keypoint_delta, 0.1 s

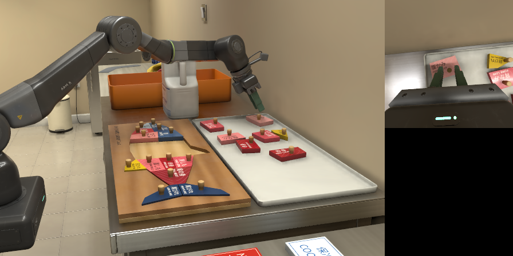R 216 352 1365, 45 89 9, 21 0 -98, 27. Base. Camera 417, -1 30 95, 100 2 0

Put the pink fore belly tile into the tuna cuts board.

R499515500 B500500500
